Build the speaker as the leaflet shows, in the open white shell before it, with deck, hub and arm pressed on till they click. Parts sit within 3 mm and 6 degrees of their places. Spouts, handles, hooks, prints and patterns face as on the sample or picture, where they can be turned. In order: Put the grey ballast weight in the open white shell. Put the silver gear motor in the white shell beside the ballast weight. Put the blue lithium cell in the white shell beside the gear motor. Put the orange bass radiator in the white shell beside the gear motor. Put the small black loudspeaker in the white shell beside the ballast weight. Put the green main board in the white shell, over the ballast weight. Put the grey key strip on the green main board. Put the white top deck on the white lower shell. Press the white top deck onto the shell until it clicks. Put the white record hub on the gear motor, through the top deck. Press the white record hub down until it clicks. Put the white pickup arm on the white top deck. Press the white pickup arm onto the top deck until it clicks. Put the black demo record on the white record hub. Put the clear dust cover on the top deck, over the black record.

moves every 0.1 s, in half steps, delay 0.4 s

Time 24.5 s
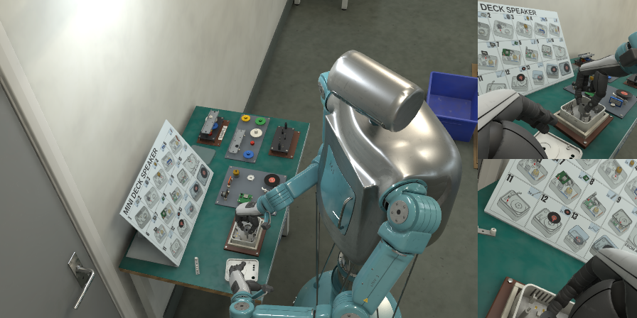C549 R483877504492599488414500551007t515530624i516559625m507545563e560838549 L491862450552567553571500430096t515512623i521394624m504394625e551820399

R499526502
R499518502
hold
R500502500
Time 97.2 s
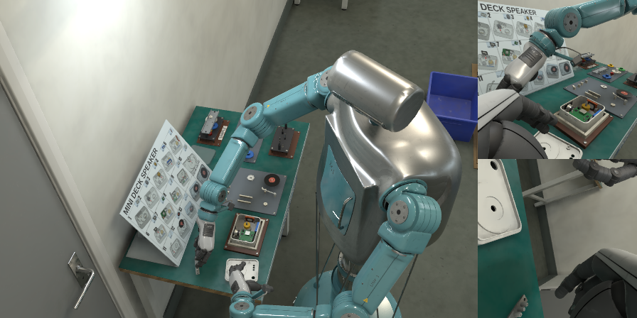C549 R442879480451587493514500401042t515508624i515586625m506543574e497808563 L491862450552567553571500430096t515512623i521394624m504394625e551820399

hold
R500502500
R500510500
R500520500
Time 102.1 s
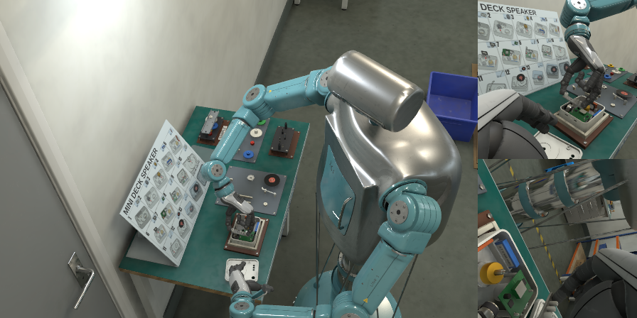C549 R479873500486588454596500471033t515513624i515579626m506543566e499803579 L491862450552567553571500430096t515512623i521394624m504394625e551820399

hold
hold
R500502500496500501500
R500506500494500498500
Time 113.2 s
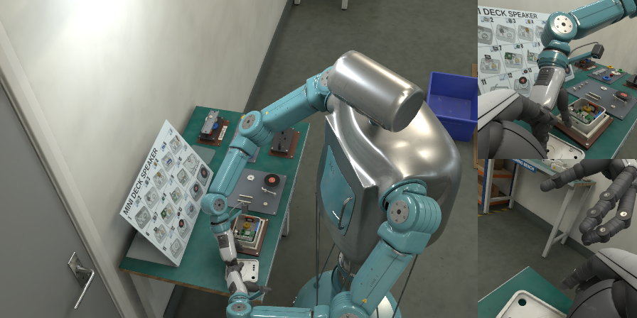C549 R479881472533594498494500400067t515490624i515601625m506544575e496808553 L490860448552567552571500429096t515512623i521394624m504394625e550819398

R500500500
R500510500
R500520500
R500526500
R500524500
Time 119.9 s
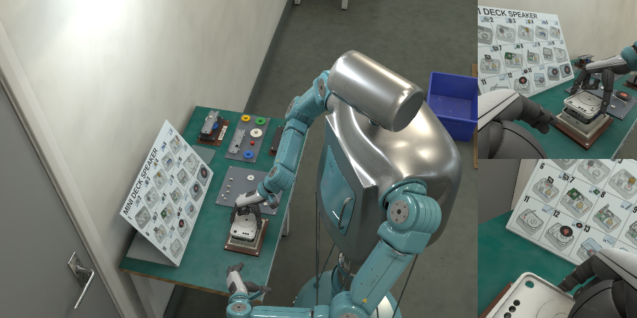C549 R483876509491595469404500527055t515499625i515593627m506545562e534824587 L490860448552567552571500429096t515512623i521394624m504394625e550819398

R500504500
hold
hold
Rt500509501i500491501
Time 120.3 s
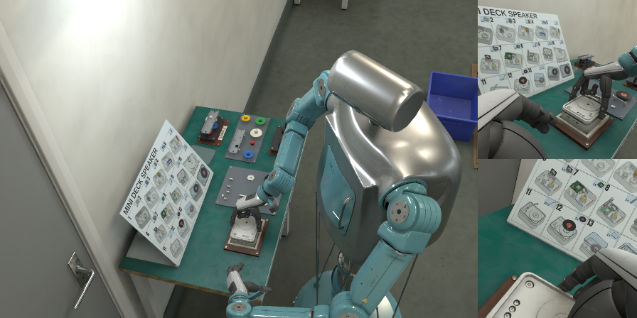C549 R483880509492595470404500527055t515499625i515593627m506545562e535825586 L490860448552567552571500429096t515512623i521394624m504394625e550819398

Rt500503500i500497500
Rt500499500i500501500
Rt500499500i500501500
Rt500499500i500501500
hold
R500498500
R500488500
R500476500
R500468500
R500464500
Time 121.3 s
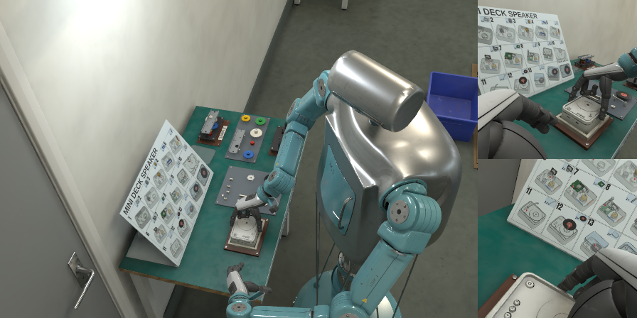C549 R483880509491595470404500527058t515497625i515596626m506545562e535825586 L490860448552567552571500429096t515512623i521394624m504394625e550819398

R500466500t500498500i500502500m500499504
R500472500t500497500i500504500m500498507e488494504
Rt500497499i500504499m500499508
R500496500t500498499i500503499m500499507
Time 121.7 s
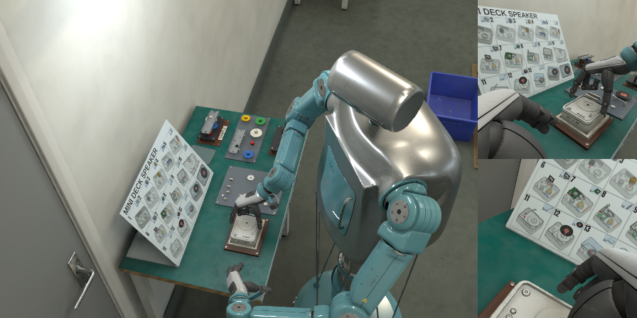C549 R483875509491595470404500527058t515497625i515596626m506545562e535825587 L490860448552567552571500429096t515512623i521394624m504394625e550819398

Rm500500505
Rt500498500
Ri500504499m500501502
Rt517504501i501511496m500501506
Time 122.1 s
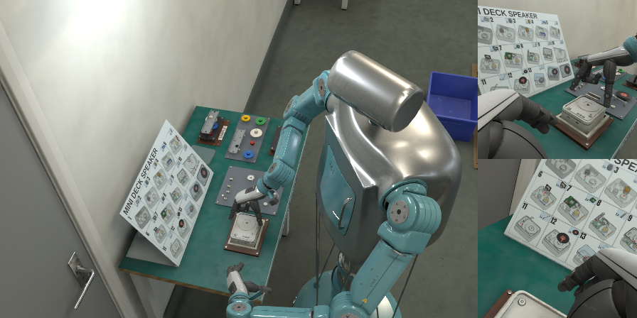C549 R483871509491595470404500527061t515494625i515598626m506543570e533824587 L490860448552567552571500429096t515512623i521394624m504394625e550819398

Rt546536496i504522491m498511533
Rt559565480i508534481m497555551
Rt540587460i510538472m498599529
Rt501582454i508525479m500599496
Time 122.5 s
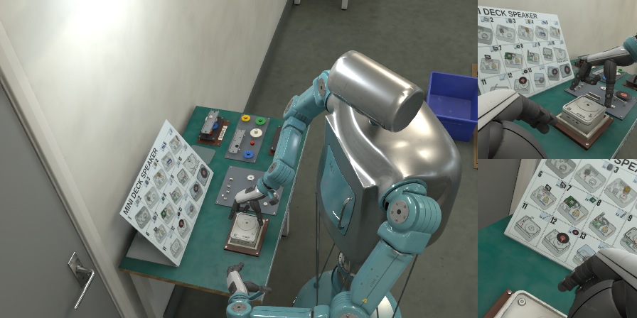C549 R483871509491595470404500527064t518493625i515601625m506544575e533824588 L490860448552567552571500429096t515512623i521394624m504394625e550819398

hold
Rt480526485i502503497m501513491
Rt493503500i497493507m500494505
Rt494488509i491463523m499456520
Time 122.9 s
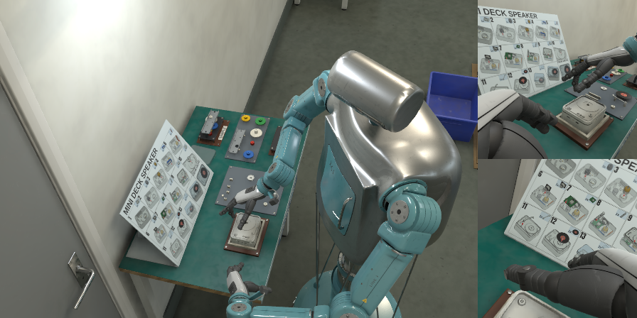C549 R483871509491595470404500527042t578577590i525638604m503631619e533824588 L490860448552567552571500429096t515512623i521394624m504394625e550819398

Rt489473513i491429526m500413502
Rt477461508i495420515m502407466
Rt467454495i499446503m503438454
Rt475469494
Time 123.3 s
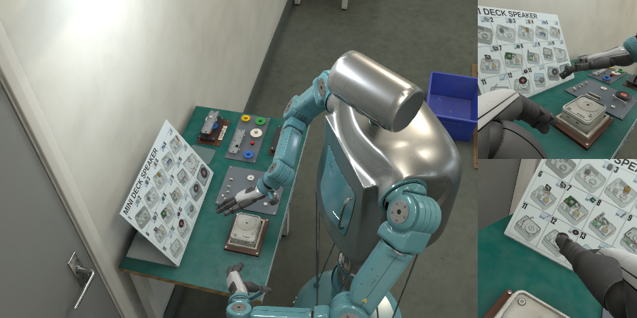C549 R483871509491595470404500527024t560600577i524636605m504643611e533824588 L490860448552567552571500429096t515512623i521394624m504394625e550819398

Rt484481494i500492498
Rt493493497i500496499m500499494
Rt497498499i500496499m500500495
R500504500508500503500t498498499i500496499
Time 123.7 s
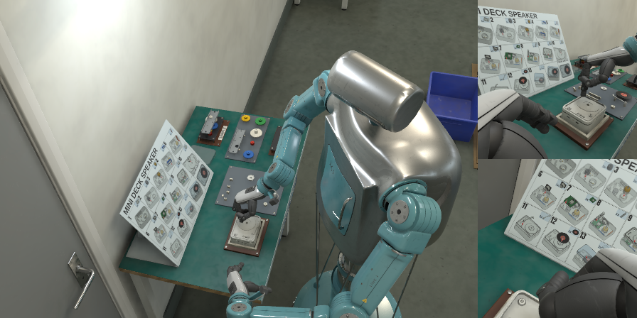C549 R483871509491595470404500527000t533558585i517555627m506545585e533824588 L490860448552567552571500429096t515512623i521394624m504394625e550819398

R501510498515500505500
R501516496523502508500m500500499
R504520495528502512500
R503520497528502512500
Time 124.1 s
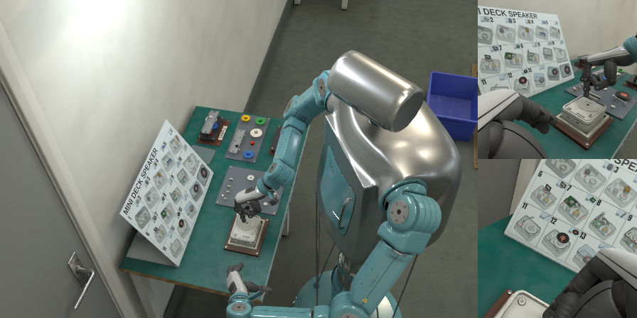C549 R483871509491595470404499527000t522545581i517550625m506543576e533824588 L490860448552567552571500429096t515512623i521394624m504394625e550819398

R501518496524502511500
R501516498515502505500
R503518499
R502518501
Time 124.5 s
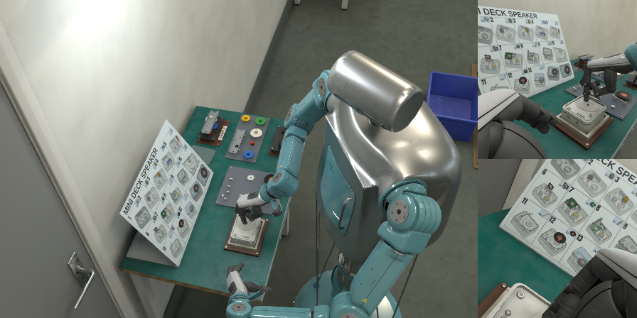C549 R483875509483598490405487527000t521544580i517548625m506543575e533828579 L490860448552567552571500429096t515512623i521394624m504394625e550819398

R502518501
R504522499
R504530499
R507536498e501502496
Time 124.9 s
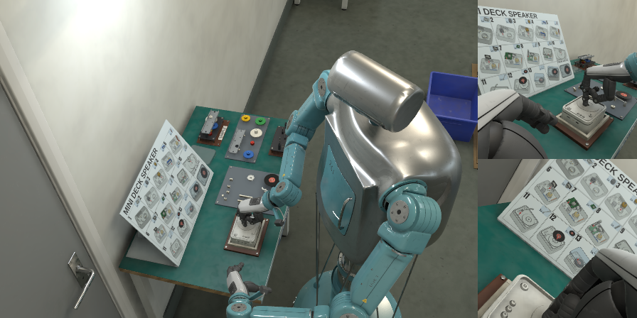C549 R483878509481598496405482527000t521544580i517547624m506543575e534830576 L490860448552567552571500429096t515512623i521394624m504394625e550819398

R510542497i500502501
hold
R496502499500500500500i499503501
Ri499503501
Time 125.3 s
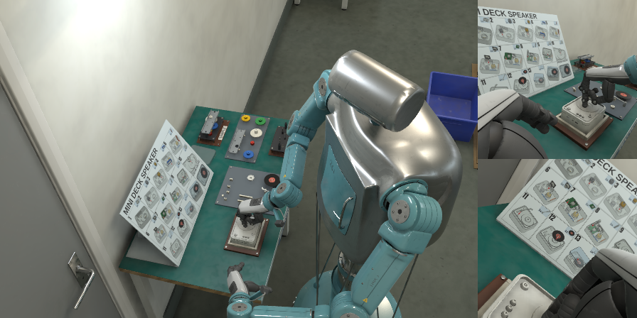C549 R483879509479598496406481527000t521544580i517546624m506543575e534830576 L490859448552567552571500429096t515512623i521394624m504394625e550819398

hold
Ri500501500
Ri500501500
hold
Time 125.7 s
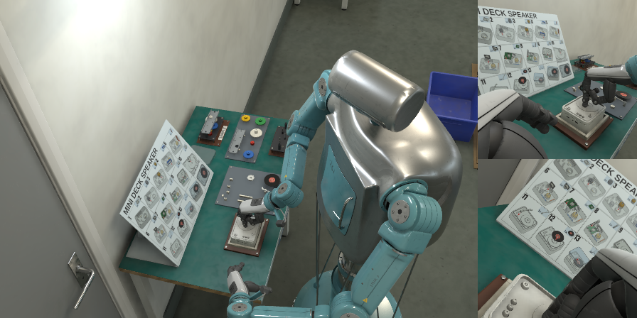C549 R482879509477597496406479527000t521544580i517547624m506543575e534830576 L490860448553567552571500429096t515512623i521394624m504394625e550819398

R502488501
R502470501i500499500
R500458500i500498500
R500460500
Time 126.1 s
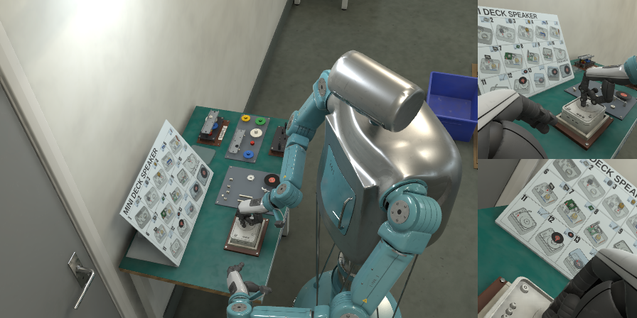C549 R482878509477597496406479527000t521544580i517548624m506543575e534830576 L490860448552567552571500429096t515512623i521394624m504394625e550819398

R500474500i500499500
Ri500501500
R500498500
hold
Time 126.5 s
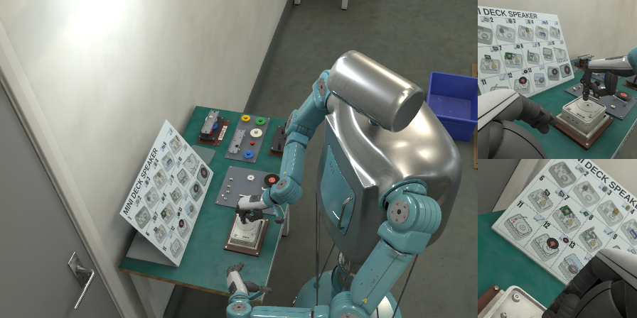C549 R482871509478597495406480527000t521544580i517547624m506543575e533829576 L490860448552567552571500429096t515512623i521394624m504394625e550819398

hold
Rt500501505i499508503
Rt499496523i497525505
Rt497475541i497545503
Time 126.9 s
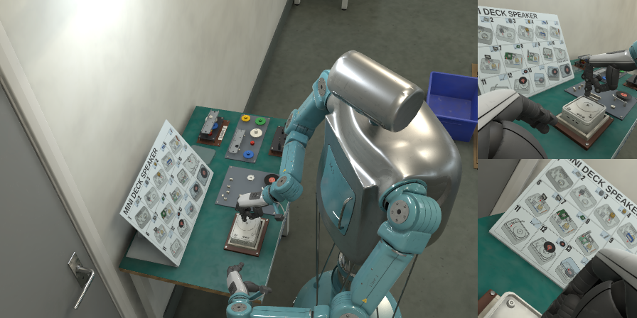C549 R482870509478597496406480527000t521544580i518546624m506543575e533829576 L490860448552567552571500429096t515512623i521394624m504394625e550819398

Rt495452538i498551498
Rt496448521i500540495
Rt498466505
Rt499483498
hold
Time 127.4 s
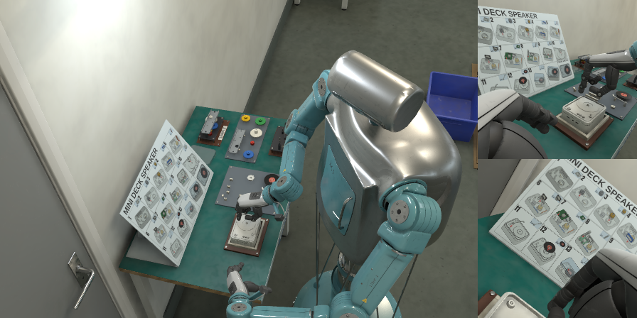C549 R482870509478597496406480527023t518524619i515582629m506543575e533829576 L490860448552567552571500429096t515512623i521394624m504394625e550819398

hold
R499502515501496498500t500506501i500496501
R499504532501492496500t500513502i500491501e494478540
R502508554500484494500t500515500i500489500e497462569
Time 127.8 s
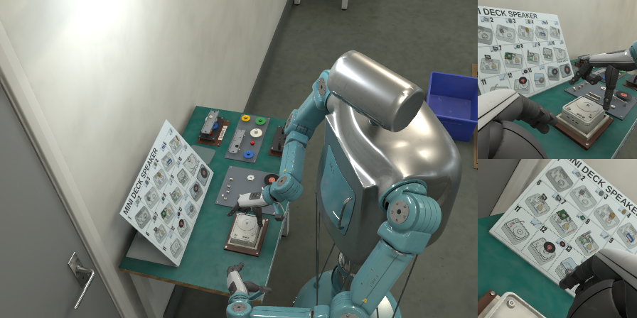C549 R482870509478597496406480527068t515489624i515602625m506543575e533829576 L490860448552567552571500429096t515512623i521394624m504394625e550819398

R504512572501478492500t500512496e500446589
R505516587503474491500t500510491e502428603
R504516597503472491500t500512484i500495491e501412604
R506518602503470491500t500510486i500489483e501400598
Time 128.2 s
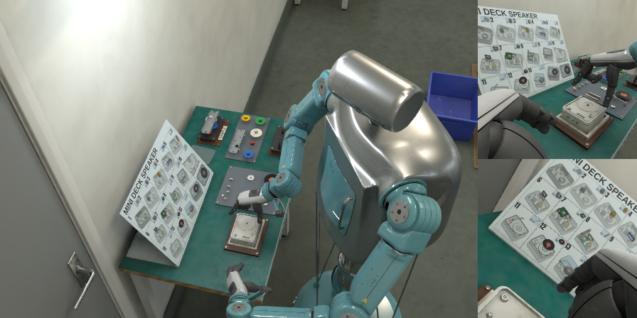C549 R483871515481598495404482521054t515499625i515593627m506543575e532825585 L490860448552567552571500429096t515512623i521394624m504394625e550818398

R506518602503470491500t501511490i501489483
R507516600506470489500t500504496i501491489
R504516601506470489500t500503499i500497497
R504518601505470491500t500502500i500496500
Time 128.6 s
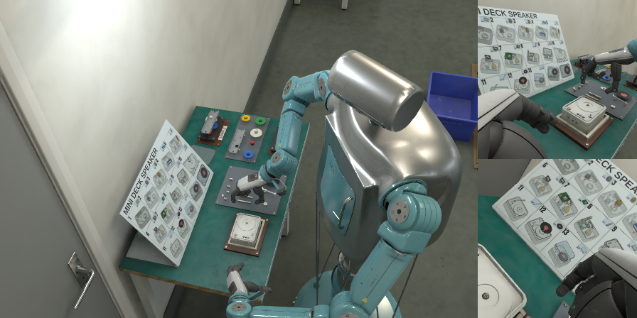C549 R484874535488599494401488501034t516514611i515583618m506543575e533807606 L490860448552567552571500429096t515512623i521394624m504394625e550819398

R506518598505470491500t500503499i500497499m500500499
R506526585506474494500t501512497i502489496m500500497
R506534568506478494500t500500499i500498499m500501500
R503536539t501507498i501491498m500500499
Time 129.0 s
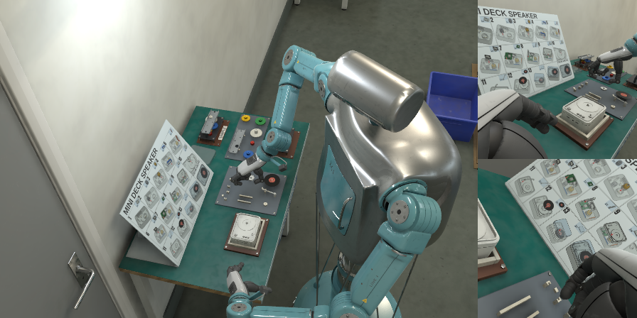C549 R485878554495600496402495481025t516519607i516575608m506543575e533791616 L490860448552567552571500429096t515512623i521394624m504394625e550819398

R501532515501496498500t500495501i499505502m500500502
R502520501
R501508498i499506502m500500501
hold
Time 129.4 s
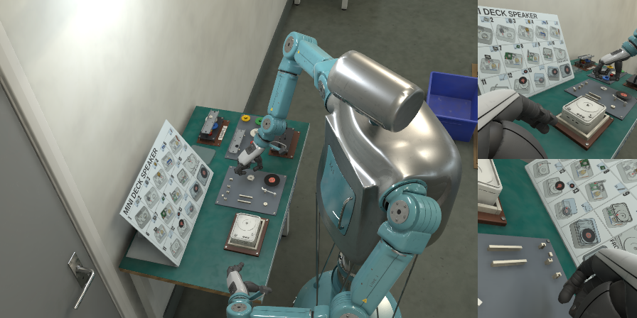C549 R487884571501600500407501464016t516525605i517569606m506544573e534780620 L490860448552567552571500429096t515512623i521394624m504394625e550819398

hold
R500516500
R500530500499500502500
R500532500
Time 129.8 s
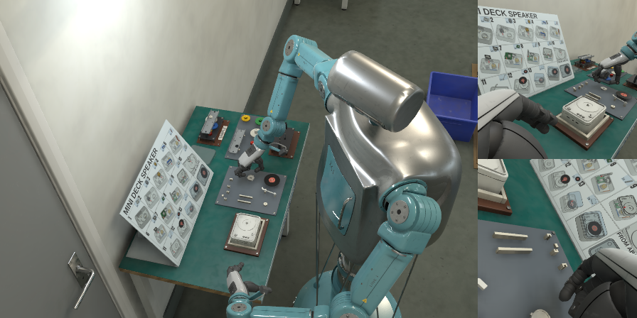C549 R487887572501600500407501463021t517522606i517572607m506543574e534783619 L490860448552567552571500429096t515512623i521394624m504394625e550819398

R500526500
R500514500
hold
hold
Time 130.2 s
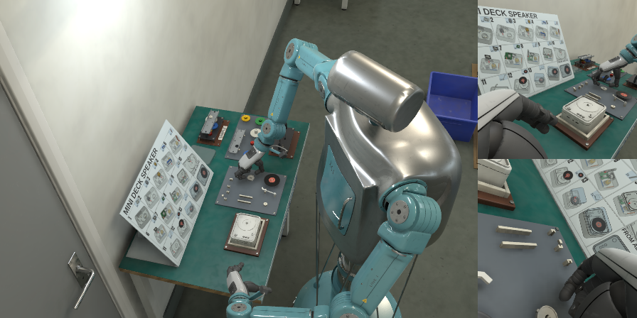C549 R487891572500600500407500463021t517521606i517572608m506543574e535786618 L490860448552567552571500429096t515512623i521394624m504394625e550819398

Rt501505500i501495500
hold
hold
Rt500502500i500495500
Rt500501500
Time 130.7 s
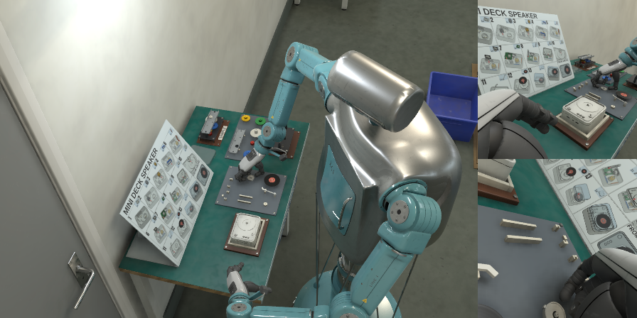C549 R487894572500600500407500463020t517522606i517572607m506543574e535789618 L490860448552567552571500429096t515512623i521394624m504394625e550819398

Rt500502500i500495500
Ri500500501
Rt500500499i500499499m500500499
Rt500502499i501498499m500500497
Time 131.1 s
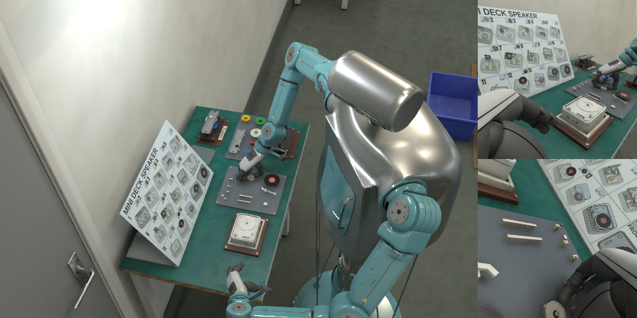C549 R487894572500600500407500463013t517527606i517565607m506543574e535789618 L490860448552567552571500429096t515512623i521394624m504394625e550819398

R500502500
Rt500503500i500496499m500500497
Ri500496499m500500497
Rm500500497
Rt500502499m500500497
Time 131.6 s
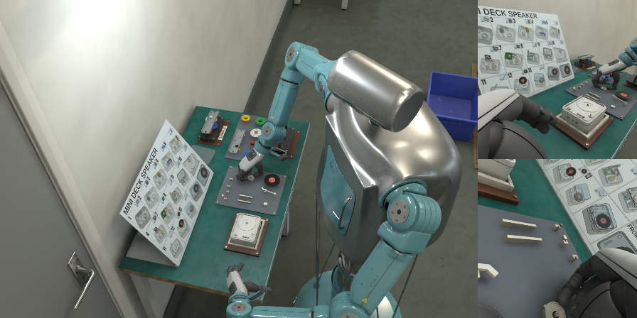C549 R487894572500600500407500463011t517528606i518564607m506544572e535789618 L490860448552567552571500429096t515512623i521394624m504394625e550819398

Rm500500497
R500498500
R500494500m500500497
R500486500
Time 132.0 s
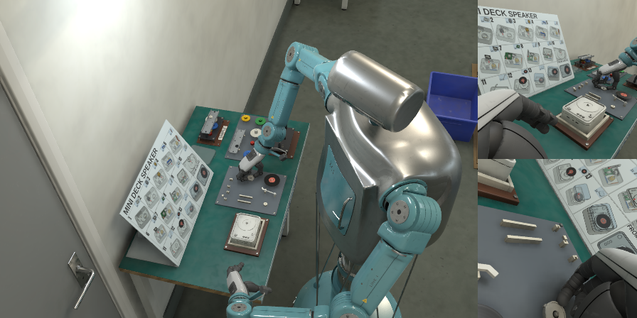C549 R487894572500600500407500463011t517528606i518564608m506544569e535789618 L490860448552567552571500429096t515512623i521394624m504394625e550819398

R500480500
R500482500
Rt500501499m500501500
Rt500500499i501497499m500501501
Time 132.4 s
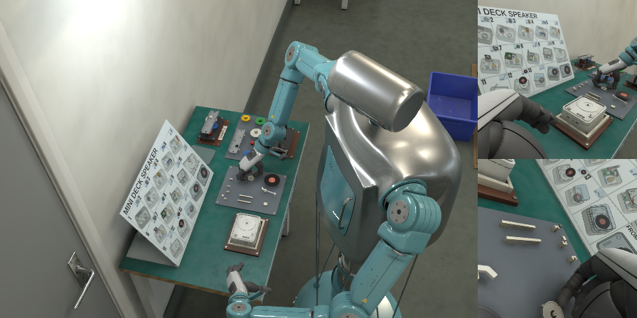C549 R487893572500600500407500463010t518529606i518564608m506544566e535788618 L490860448552567552571500429096t515512623i521394624m504394625e550819398

Rm500500502
Rm500500502
R499498491500498500500m500500502
R497494478500492500500
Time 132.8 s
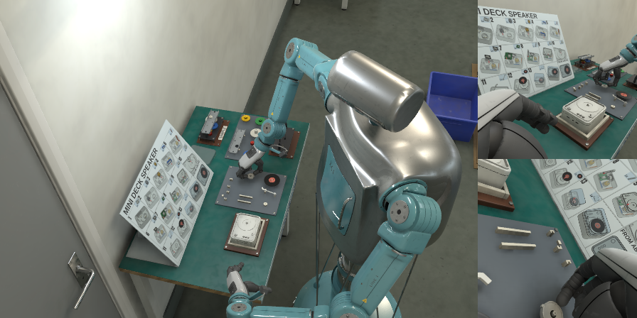C549 R487890572500600500407500463010t518528606i518564608m506544565e535785619 L490860448552567552571500429096t515512623i521394624m504394625e550819398

R496488456499484502500
R496480435499476502500
R496476416499468502500
R494472404499464502500
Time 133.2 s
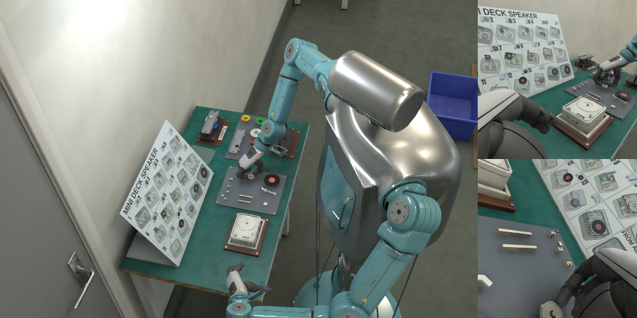C549 R487889570500600500408500461011t518528606i518564608m506544567e534786618 L490860448552567552571500429096t515512623i521394624m504394625e550819398

R492470397498462499500e457514476
R492470397498462499500e451514472
R492470397497462501500
R492470397499460502500
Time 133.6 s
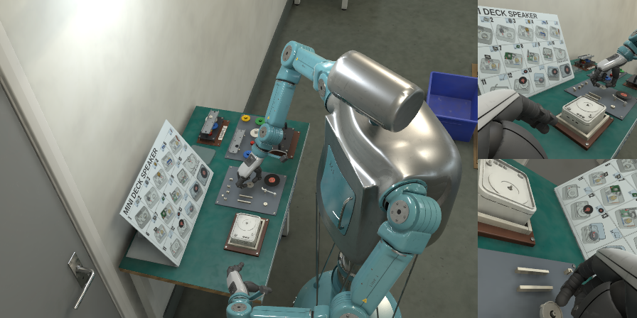C549 R486885556499600499416499445011t518528606i518564608m506544567e532787617 L490860448552567552571500429096t515512623i521394624m504394625e550819398

R492470397499460502500
R493472400498462499500
R494488421498470499500
R497514450498482499500
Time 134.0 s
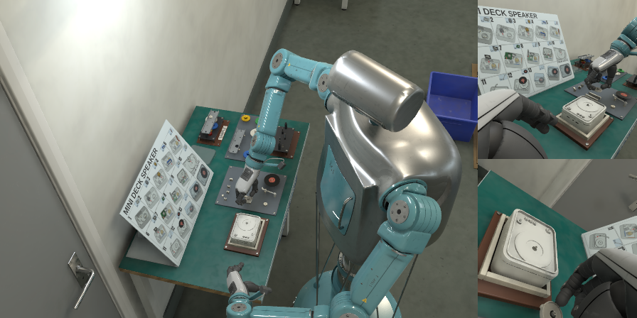C549 R484879534499600498435498424011t518528606i518564608m506544567e523791611 L490860448552567552571500429096t515512623i521394624m504394625e550819398

R500530477500492500500
R501526492
R501514498
hold
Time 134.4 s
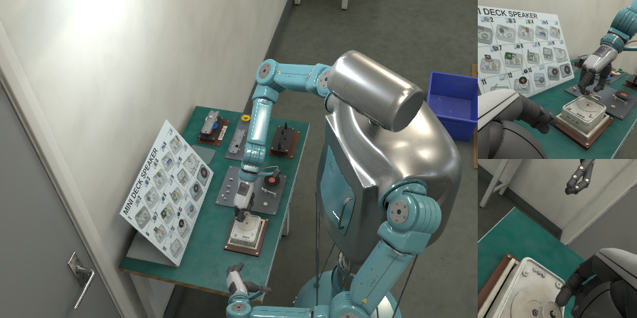C549 R483875515499600497455497411011t518528606i518564608m506544567e511794602 L490860448552567552571500429096t515512623i521394624m504394625e550819398

hold
hold
R497504501497500503500
R497508501496502505500
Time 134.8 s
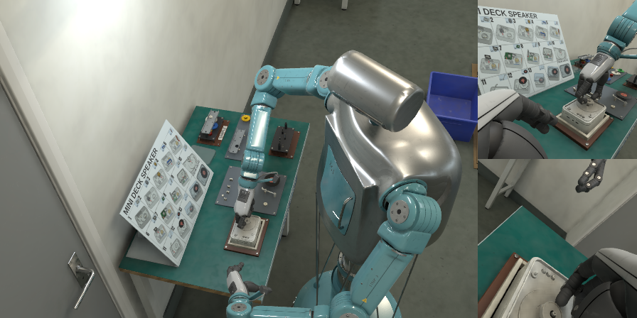C549 R483880513499600497457497410011t518528606i518564608m506544567e509797598 L490860448552567552571500429096t515512623i521394624m504394625e550819398

R499510502
R500508500
R501504498
hold
R500502500
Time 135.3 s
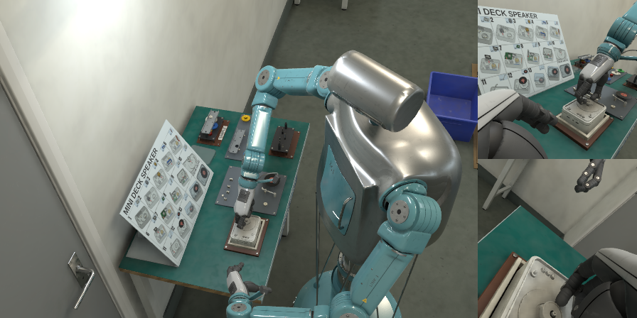C549 R482881513497600495456495410011t518528606i518564608m506544567e511799598 L490860448552567552571500429096t515512623i521394624m504394625e550819398

hold
Ri500498499
Ri500499500
Rt500499500i500501500
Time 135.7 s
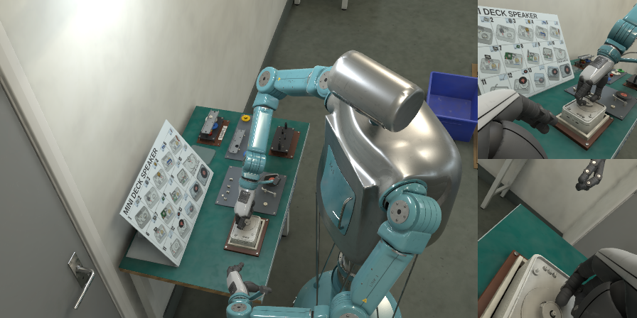C549 R482881513497600495456494410011t518528606i518564608m506544567e511799598 L490860448552567552571500429096t515512623i521394624m504394625e550819398

Rt500498500i500502500
Rt500497500i500503500
Rt500497500i500503500
Rt499499500i499504500m500500502
Rm500499504
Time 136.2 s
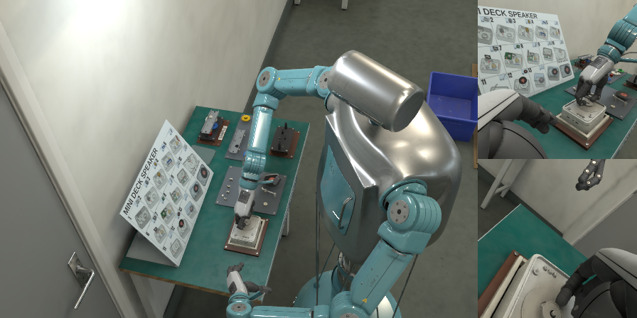C549 R482882513497600495456495410012t518527606i518564608m506544567e511799598 L490860448552567552571500429096t515512623i521394624m504394625e550819398

R500498500m500499505
R500492500m500500504
R500486500m500500503
R500488500
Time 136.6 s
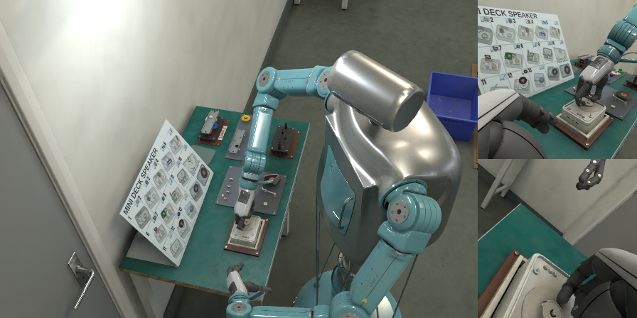C549 R482882513497600495456495410016t517525606i518568608m506544568e511799598 L490860448552567552571500429096t515512623i521394624m504394625e550819398

hold
hold
hold
R503504499505500498500t501504501i501495500
